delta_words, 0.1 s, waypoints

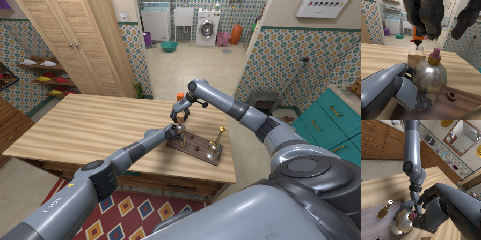R 0 557 492, 0 100 0, -97 0 -22, 34, tips 17 22 124, 26 71 124, 6 73 125, -13 41 62. L -10 710 495, 69 73 0, 8 -7 -99, 24, tips 21 -18 124, 26 -74 124, 6 -44 69, -13 -42 61. Base. Camera 738, 0 75 66, 100 0 0

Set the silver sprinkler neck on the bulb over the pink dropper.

R down 3 away 2 cw 1 open 1t500499500i500501500m500500500r500499504 L left 4 down 14 near 3 tipnear 1 tipleft 1 close 15t497491498i500507499m500500500r500500499 B500500500
